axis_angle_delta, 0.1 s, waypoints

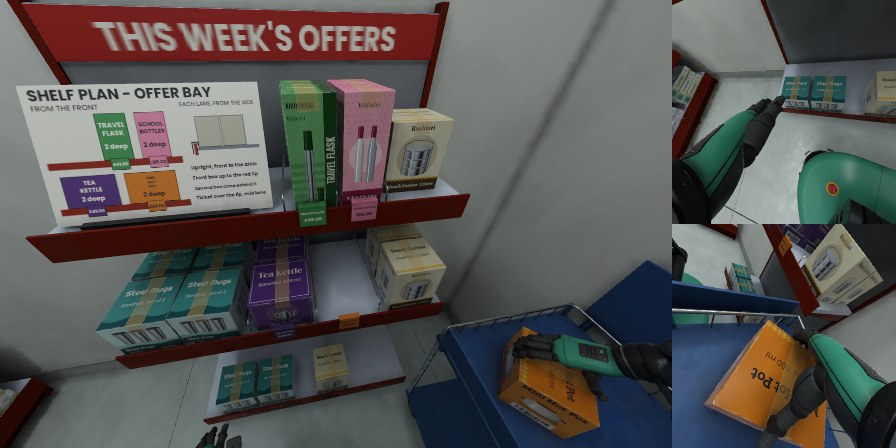R 307 -521 809, 1 -2 -100, 59 81 -1, 96, tips 15 -36 107, 20 123 113, 4 122 116, -13 122 112, -28 113 96. L 167 259 622, -4 -32 -95, -65 -71 27, 29, tips 56 -104 75, 26 -143 97, 4 -153 102, -18 -145 97, -40 -123 85. Base. Head 0 36. Camera 101 1 1427, 79 0 -61, 0 -100 0

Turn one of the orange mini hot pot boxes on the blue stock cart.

right position: -1.8 1.2 -0.5; rotation: 0.10 0.00 0.99 9.6; thumb: 0.0 0.3 0.2; index: 0.1 -0.5 0.2; middle: 0.1 -0.2 0.1; ring: 0.0 -0.1 0.1
left position: 0.0 0.0 0.0; rotation: -0.04 -0.90 -0.44 0.1; gripper: 2.9; thumb: 0.0 0.0 0.0; index: 0.0 0.0 0.0; middle: 0.0 0.0 0.0; ring: 0.0 0.1 0.1; little: 0.0 0.1 0.1
base: -0.1 0.0 0.0
